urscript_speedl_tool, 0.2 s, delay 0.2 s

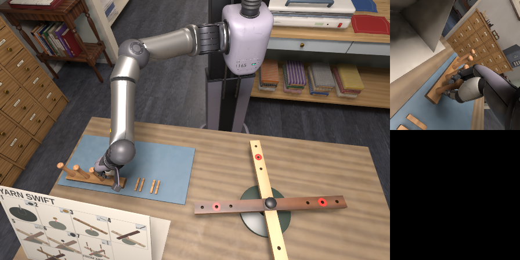R -319 669 275, 0 100 0, -98 0 18, 9, tips 13 27 105, 20 49 105, 5 47 106, -9 34 53. Base. Camera 756, -4 83 56, 100 5 0

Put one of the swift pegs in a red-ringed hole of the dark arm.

speedl(in_tool([0.013, -0.103, -0.147, 0.01, 0.00, -0.07]), a=5)
rq_move(239)
set_thumb([0.000, 0.000, 0.000])
set_index([0.000, 0.000, 0.000])
set_middle([0.000, 0.000, 0.000])
set_ring([0.000, 0.000, 0.000])
set_base([0.000, 0.000, 0.00])
